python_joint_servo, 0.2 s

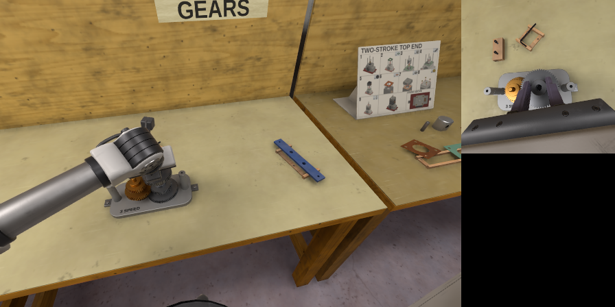R joints -70 97 82 135 113 75 -69, 705 3 116, 59 -2 -81, -3 -100 0, 30. Torso joints 598. Base. Camera 247 -32 555, 67 -28 -68, -39 -92 0
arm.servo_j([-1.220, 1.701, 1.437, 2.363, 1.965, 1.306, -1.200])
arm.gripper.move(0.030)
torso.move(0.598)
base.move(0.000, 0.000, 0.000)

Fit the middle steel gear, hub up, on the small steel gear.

arm.servo_j([-1.218, 1.681, 1.479, 2.371, 2.014, 1.295, -1.213])
arm.gripper.move(0.000)
